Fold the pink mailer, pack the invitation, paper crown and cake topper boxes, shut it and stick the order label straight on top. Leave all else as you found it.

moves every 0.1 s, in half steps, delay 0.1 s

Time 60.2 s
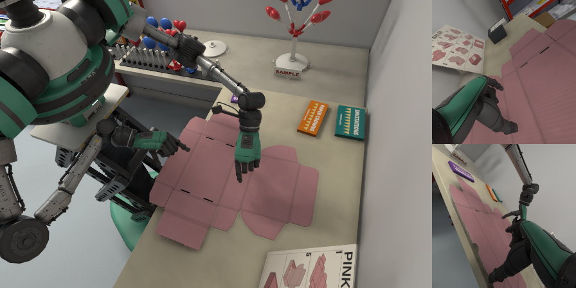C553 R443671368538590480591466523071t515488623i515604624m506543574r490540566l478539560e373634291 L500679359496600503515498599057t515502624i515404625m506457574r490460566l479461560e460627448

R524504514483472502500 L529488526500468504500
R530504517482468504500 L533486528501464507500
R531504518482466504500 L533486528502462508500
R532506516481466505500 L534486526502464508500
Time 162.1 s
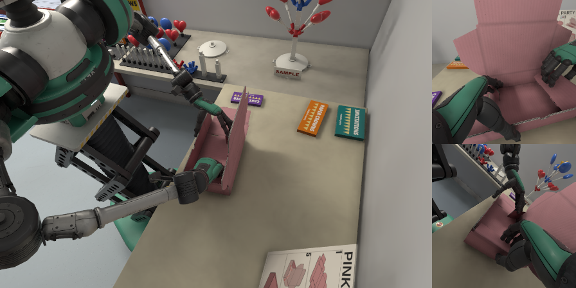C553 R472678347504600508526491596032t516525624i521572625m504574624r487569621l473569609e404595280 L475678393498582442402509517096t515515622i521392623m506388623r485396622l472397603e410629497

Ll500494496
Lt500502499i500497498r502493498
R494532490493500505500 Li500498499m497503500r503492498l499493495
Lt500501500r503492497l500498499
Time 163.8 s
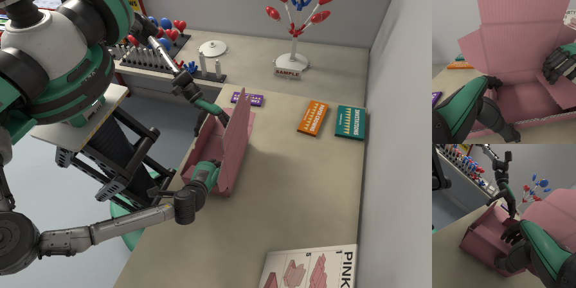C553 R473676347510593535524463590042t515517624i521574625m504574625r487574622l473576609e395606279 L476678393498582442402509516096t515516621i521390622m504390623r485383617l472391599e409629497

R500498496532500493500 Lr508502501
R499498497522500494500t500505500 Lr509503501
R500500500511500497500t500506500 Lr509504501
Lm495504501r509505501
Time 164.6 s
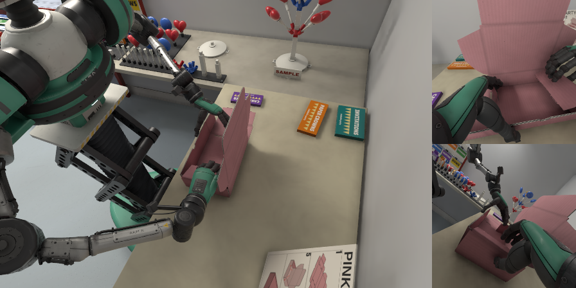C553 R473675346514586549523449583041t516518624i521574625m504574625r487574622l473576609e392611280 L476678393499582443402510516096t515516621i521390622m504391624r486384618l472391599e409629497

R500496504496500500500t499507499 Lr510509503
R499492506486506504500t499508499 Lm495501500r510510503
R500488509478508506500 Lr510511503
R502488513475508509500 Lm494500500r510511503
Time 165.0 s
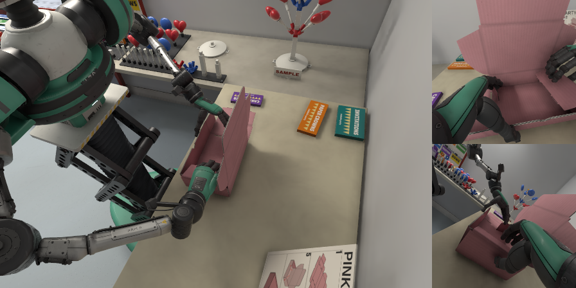C553 R472675347513590542527456586040t515519624i521574625m504574625r487574622l473576609e392608278 L476678393499582443402510516096t515516621i521390622m505392624r487385618l472391599e409629497

R504492514478504506500 Lr510512503
Lm494500499r510512503
Lm493500499r510512503
Rt499508499
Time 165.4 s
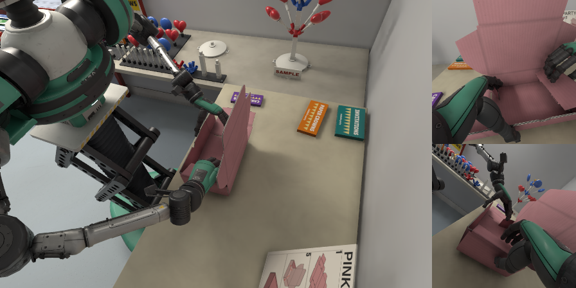C553 R472674347511594533529465589040t515519624i521574625m504574625r487574622l473576609e394604277 L476678393499582443402510516096t515516621i521390622m505391623r487387619l472391599e409630497

Lm493499499r509512503
Lm492499499
L497500498r509512503
L497498498
L498496499
L498494499
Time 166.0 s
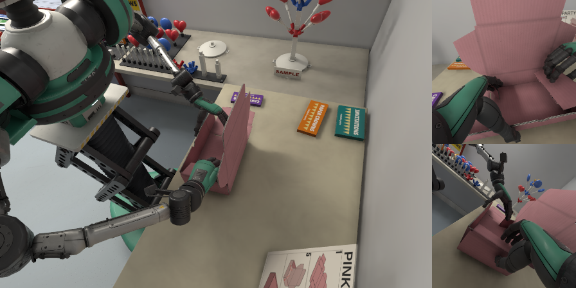C553 R473674348511594533529465589037t515522624i521574625m504574625r487574622l473576609e394604277 L476677393498582443402510516096t515516621i521390622m505389623r488393621l472391599e409629497

Lm492501500r508503501
Rt500502500 Lr507499500
Rt501500500 Lr506497499
Rt501497501 Lm494504500r505496498
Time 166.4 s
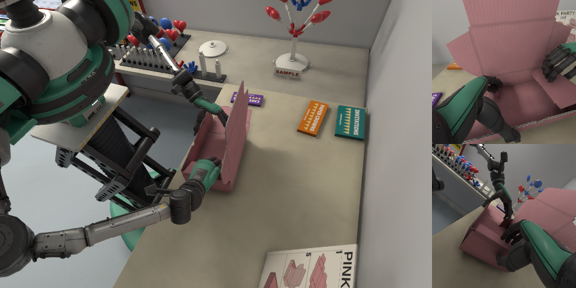C553 R473674348511594533529465589035t514525624i521574625m504575625r487574622l473576609e394603277 L476677393497582443402509517096t515517621i521390622m502386623r492399622l472391599e410629498

Rt501496501 Lr505494498
R499502502 Lm496506500r505491497
R499506502499500502500t500497500 L500498500m496507500r504489497
R499512502 Lm496508501r504488496
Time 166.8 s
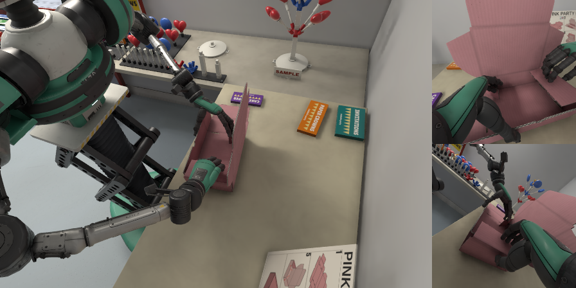C553 R473674348511594533529465589038t515521625i521574625m504574625r487574622l473576609e394604277 L476677393497582442402509517096t515517621i521390622m502385622r492398622l472391599e410629498

R500512500 Lm497510501r503486495
R500510500 Lm497508502r498491497
Lm499506502r496494498
Lm501503501r498497499
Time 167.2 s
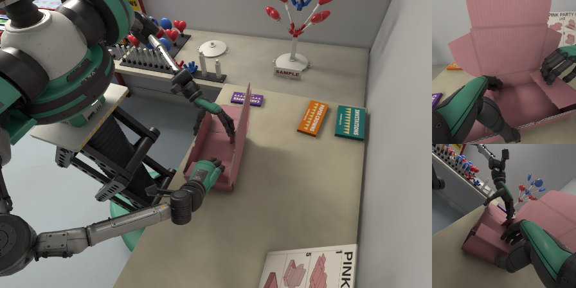C553 R473676348511594533529466589040t515519625i521574625m504574625r487574622l473576609e395604278 L476676393498582442402509517096t515517621i521390622m502388622r491391620l472391599e410629498

Lm501501501r497498499
Lm501501501
Rm499499500 Lm501501501
Lt499500500
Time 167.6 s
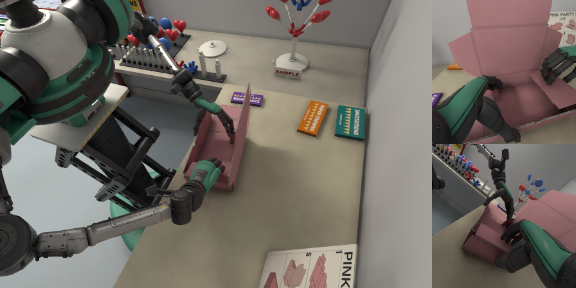C553 R473676348511594533529465589040t515519624i521574625m504574625r487574622l473576609e395604278 L476677393498582442402509517096t515517621i521390622m504390623r487389619l472391599e410629498

R502502501
R504502505
R507504508 Lr501500500
R508502509m501499501 Lm499500500
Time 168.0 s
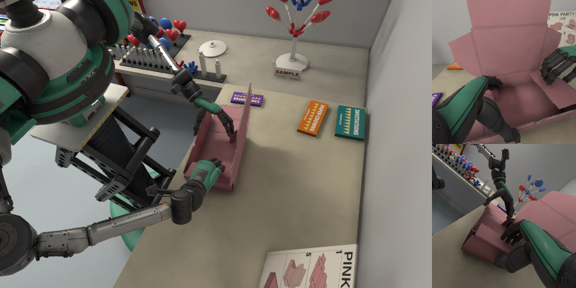C553 R473676349511594533529466589039t515519624i521574625m503574625r487574622l473576609e395605278 L476677393498582442402509517096t515517621i521390622m505390623r487389619l472391599e410629498

R509502512 Lt500499500
R509500512 Lm499499500
R508500511
Lt501500500
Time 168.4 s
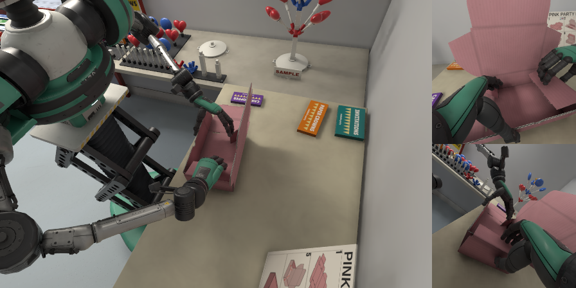C553 R475676351511594533529466589040t515518625i521574625m504574626r487574622l473576609e397605279 L476677393498582442402509517096t514516620i521390622m504389623r488389619l472391599e410629498

Rt501502500m500500499
hold
hold
Lm499501500
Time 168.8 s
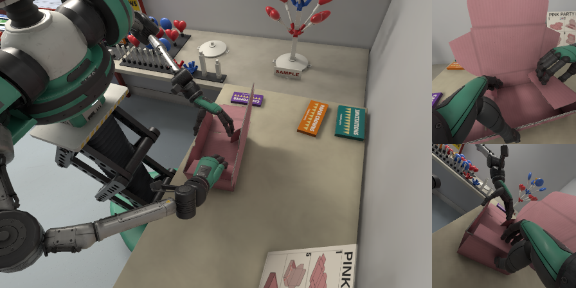C553 R475676351511594532529466589041t515518625i521574625m504575625r487574622l473576609e398605280 L476677393498582442402509517096t515516620i521390622m504389623r488389619l472391599e410629498

Rt500501500i500497500r500497500l500497500
R499502502497496501500i500491500r500491500l500491500 Lt501500501
R498504503495492502500t500503500i500499500r500495500l500495500
R500506504489488503500t501510498i500499499m500498499
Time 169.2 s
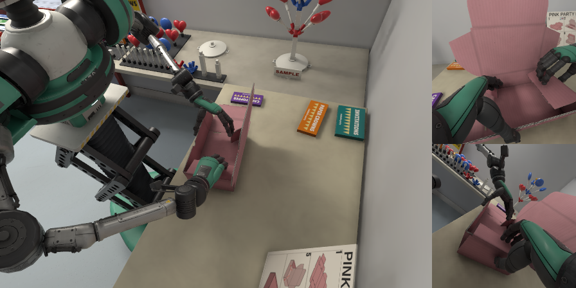C553 R475676351510594532528467590039t515518625i521571626m504574625r487569622l473571609e399604280 L476677393498582442402509517096t515518621i521390622m504389623r488389619l472391599e410629498

R499510502484490505500t501511498i500499499m500497500r501500500 Lr500500501
R499510502484494505500t500508499i500497499m500498500
R498510499484498505500i500496500m500498500r500499500l500499500e522474506 Lt500497500
R498512499484500505500i500496500m500498500
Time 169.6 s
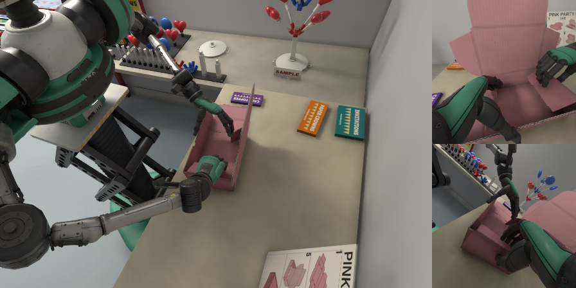C553 R475678351506597523524477594032t515524624i521571625m504572625r488568622l473570609e403601281 L476677393498582442402509517096t516518621i521390622m504389623r488389620l472391599e410628498

R500512500483500506500i500495500r500499500l500498500 Lt500497500r500501500
R500512500484500505500t501504500i500495499m500498500
R500512500485500503500r500498500l500498500
R499512497489500503500 Lm500501500
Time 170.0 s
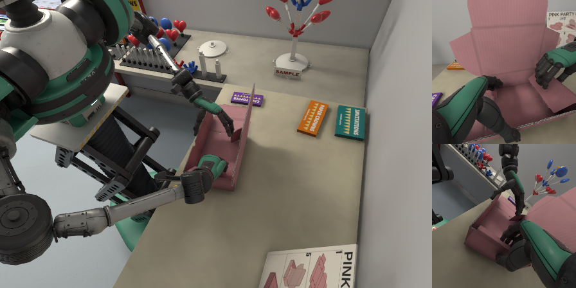C553 R474679351503599512524488596029t515526624i521569625m504571625r488568622l473569609e407596283 L476677393498582442402509517096t516515621i521390622m504389623r488390620l472391599e410629498

R499514497492500502500t500504499i500497500 Lt499500500r500499499
Lt499501500
Rr500498500
Lt500501500m500500501
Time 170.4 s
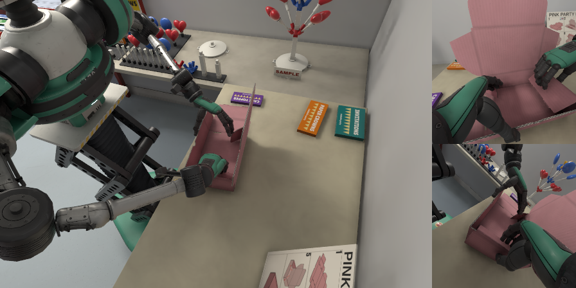C553 R474679351503600507524492597029t515526624i521569625m504571625r488567622l473568609e408594283 L476677393498582442402509517096t515516621i521390622m504390623r487389619l472391599e410629498

hold
Lt500501499m500499500r500499500
L504496505499498497500t500505497i500496497m500495497r500496498l500496497
L508490514499494490500m500494496
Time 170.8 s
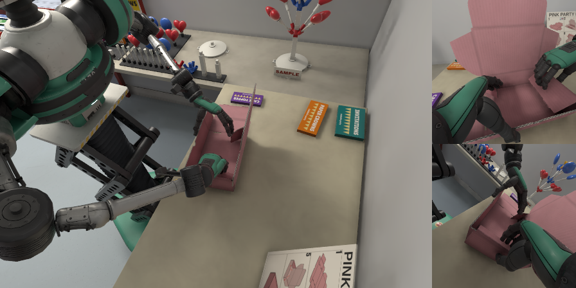C553 R474679351503600507524492597029t515526624i521569625m504571625r488567622l473568609e408594283 L476677393498582442402509517096t515517620i521390622m504389623r487388619l472391599e409628498

L512486520499492486500m499494496r500497498
L514486524497492485500m500498499
L516490525498490483500m500501500
L516494525496490482500
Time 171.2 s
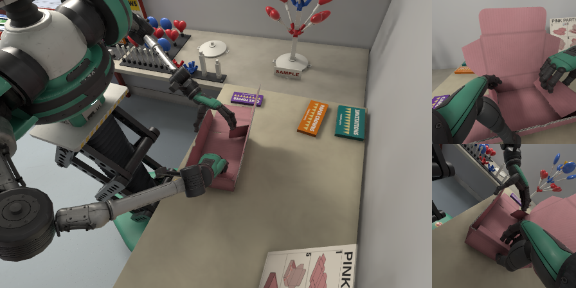C553 R474679351503600507524492597029t515526624i521569625m504571625r488567622l473568609e408594283 L478674398509580441402519512096t515522618i521386619m504383619r487385617l472387596e401629498

L513498519499492486500
L508500509499496493500
Lt499499500
hold
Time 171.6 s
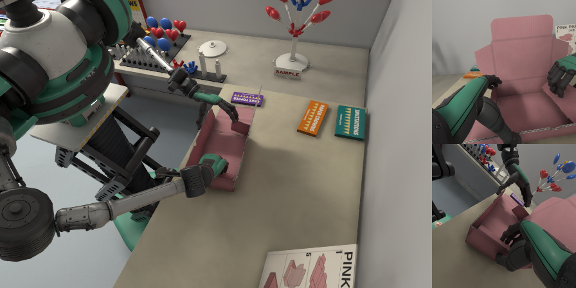C553 R475680351503600507524492597029t515526624i521569625m504570625r487566622l473568609e408594283 L480673401518579441404527507096t516522618i521386619m504385620r487385617l472387596e396630496

hold
Lt498498501
L504502500501502503500
L514504503500504504500
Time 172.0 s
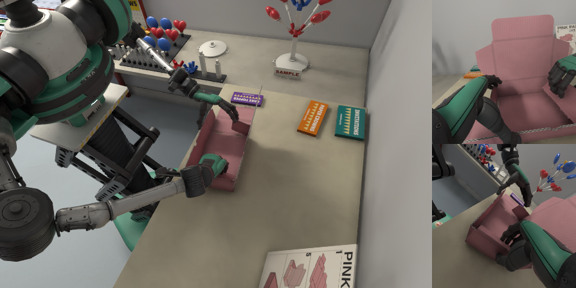C553 R475680351503600507524492597029t515526624i521569625m504570625r487566622l473568609e408594283 L480673401517579441404526507096t515522618i521386619m504385620r487385617l472387596e396630496

L521506507502506508500t499498501
L517510507501504514500
L507512504503502515500
L502508501501500510500
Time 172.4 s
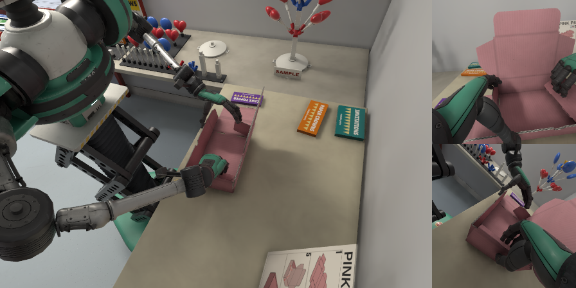C553 R475680351503600507524492597029t516525624i521569625m504570625r488565622l473568609e408594283 L483675402509581441402518510096t515522618i521386619m504385620r487384617l472387596e405626500

Lt500497501i500499500r500503502l500503503
Lt500494502i500501500m500501500r500505503l500504503
Rt498504499r500499499 Lt500492503i500503501m500502501
hold
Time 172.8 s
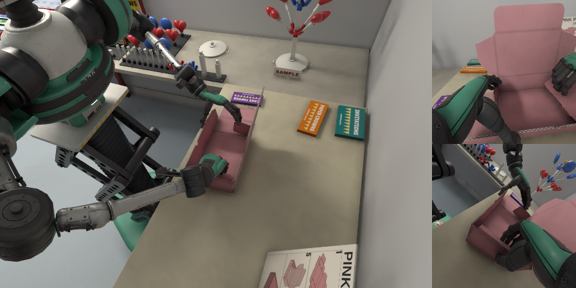C553 R475680351503600507524492597029t516525624i521569625m504570625r488565621l473568609e408594283 L483676402508581442402517510096t515519619i521387619m504386620r487388619l472391599e406626500

Lt500493502
R497508498t499502500i500498500 L503500499t501486504i499505502m500503501
R497502498t501500500i501500500r500500501 L504502500501500503500t501473505i499512504m500507501
R498496499506500501500t500499500i500501500m500501500r500502501l500501500 L503502502t502467504i499515504m500508501
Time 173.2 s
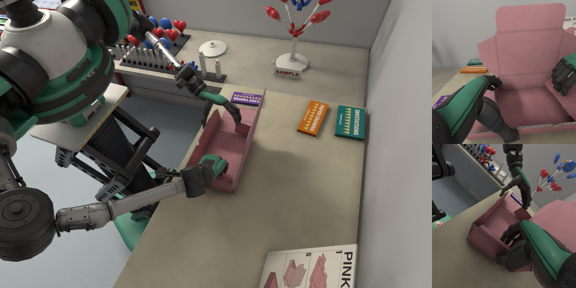C553 R474680350503600507524493597031t515524624i521570625m504570625r488565621l473568609e408594283 L483676402508581442402516510096t514506623i521393621m504389621r487389619l472391599e406626500

R500492500518502496500 L503504504500500504500t502474502
R502490501527504492500m500501500r500501500 L500506504500500504500t501480502i500513505m500510505r500505502l500505504
R501488498530504492500 L498506503501500507500t500530497i501494501m500499503r500503502l500504503
R501490498525502493500t500503500 L496506503501500507500t500540494
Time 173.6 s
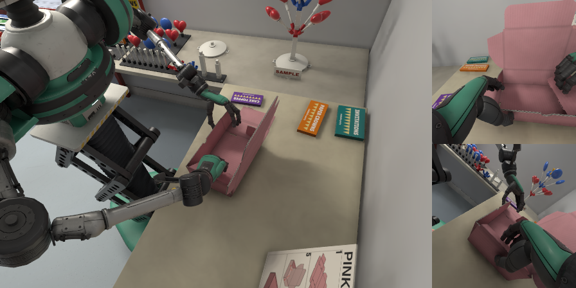C553 R475678351506597522526477594035t516521624i521572625m504571625r488566622l473568609e403600281 L483677403505581442401513510068t515485627i520405627m504398625r487392621l472395602e408625501

R500496500514502496500t500504499i500497499 L499506502502500505500t500533494i501488497
R502500501t500505499 L499504502501500503500t500508498m500498500
L500500500t500497501i500497499
Rt500505499i500497500m500499500
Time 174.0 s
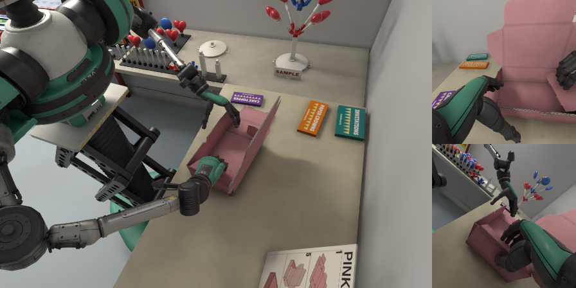C553 R475677351508596528526471592034t516522624i521572625m504571625r488566622l473568609e401603281 L483678403503582442401510510096t515515622i521394624m504393625r487392621l472395602e409624502

Rt500506499 L500500500
hold
Ri500496500 L499504502501500503500
R498500499t499506499 L500506500
